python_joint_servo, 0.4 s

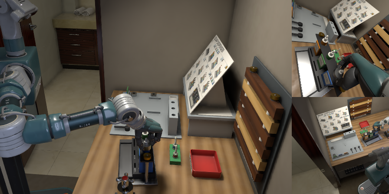R joints 106 81 -102 92 106 -60 -22, 533 -391 150, 0 0 -100, 86 51 0, 28, tips 13 25 124, 24 68 125, 6 68 125, -10 40 61, -21 40 55. Torso joints 656. Base. Camera 375 -1134 750, 18 86 -47, 98 -19 2
arm.servo_j([1.854, 1.407, -1.774, 1.613, 1.848, -1.039, -0.388])
arm.gripper.move(0.028)
arm.move_thumb(0.013, 0.025, 0.124)
arm.move_index(0.024, 0.068, 0.125)
arm.move_middle(0.006, 0.068, 0.125)
arm.move_ring(-0.010, 0.040, 0.061)
arm.move_little(-0.021, 0.040, 0.055)
torso.move(0.656)
base.move(0.000, 0.000, 0.000)

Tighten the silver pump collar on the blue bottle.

arm.servo_j([1.927, 1.419, -1.842, 1.861, 1.250, -1.116, 0.702])
arm.gripper.move(0.013)
arm.move_thumb(0.018, 0.047, 0.118)
arm.move_index(0.022, 0.056, 0.122)
arm.move_middle(0.006, 0.058, 0.122)
arm.move_ring(-0.010, 0.041, 0.057)
arm.move_little(-0.021, 0.041, 0.052)
